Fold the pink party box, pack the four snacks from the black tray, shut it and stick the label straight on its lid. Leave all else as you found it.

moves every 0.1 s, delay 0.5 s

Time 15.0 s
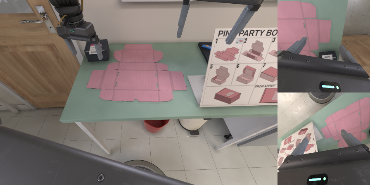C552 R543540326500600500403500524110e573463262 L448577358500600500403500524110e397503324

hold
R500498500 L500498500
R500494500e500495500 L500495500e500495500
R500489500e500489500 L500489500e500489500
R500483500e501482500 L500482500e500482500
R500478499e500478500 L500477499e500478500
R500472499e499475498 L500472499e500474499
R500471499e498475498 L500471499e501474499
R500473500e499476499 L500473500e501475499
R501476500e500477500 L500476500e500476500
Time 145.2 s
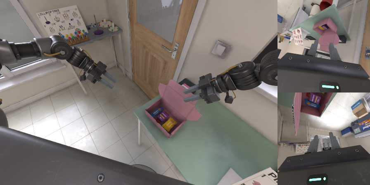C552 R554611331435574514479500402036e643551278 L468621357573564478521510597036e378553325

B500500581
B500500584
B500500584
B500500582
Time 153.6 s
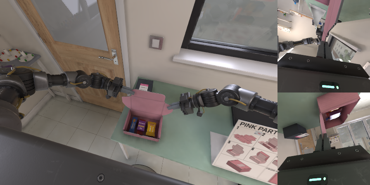C552 R543649339422561511479490403002e632580284 L496631351596518477522510597002e388582325

L498506489547501489500
L499508490547501489500
L499510491547501489500
L499511493548501489500
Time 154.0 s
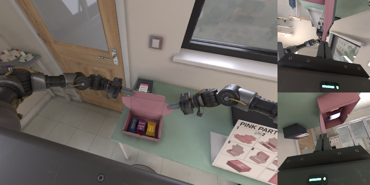C552 R543649339422561511479490403002e632580284 L496631350597517481521488597002e386581324

L500512494548500489500e507514498
L500513496548500489500
L501513498548500489500
L502513500547501490500
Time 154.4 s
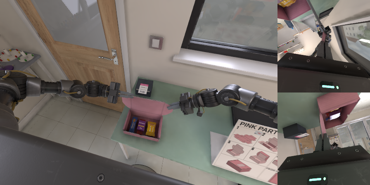C552 R543649339422561511479490403002e632580284 L495632346598514489517440578002e383583321

L502513502546500490500
L502511503542500491500
L502510503538500492500
L503507504530500494500
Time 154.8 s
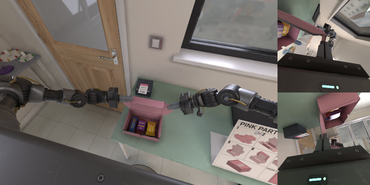C552 R543649339422561511479490403002e632580284 L494636344600505495506405529002e384588319

L503506503522500495500
L502503501510500498500
L502501500500500501500
L501497498485500504500
